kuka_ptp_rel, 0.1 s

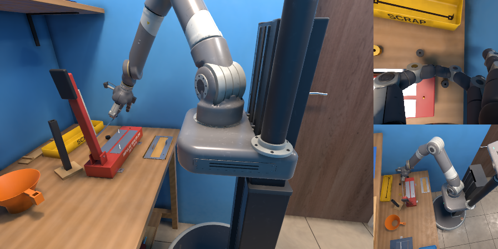R joints 55 34 20 116 46 6 1, 574 -329 127, 50 -10 -86, -3 -99 10, 0, tips 0 -12 157, 30 96 176, 0 7 159, -30 98 176. Torso joints 811. Base. Camera 85 561 511, 11 -90 -43, -99 -12 -1

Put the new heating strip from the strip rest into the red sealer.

PTP_REL {A1 5.07, A2 0.32, A3 3.99, A4 2.46, A5 0.58, A6 -1.88, A7 -1.73}
